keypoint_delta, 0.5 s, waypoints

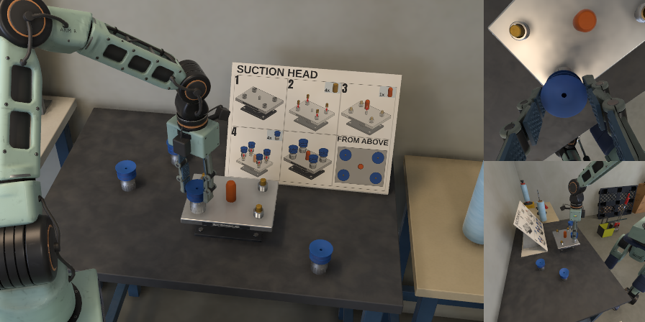R -100 966 1061, 0 100 0, 84 0 -55, 49. Base. Camera 1930, 0 64 77, 100 0 0

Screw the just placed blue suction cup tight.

R502500499513500501487500499
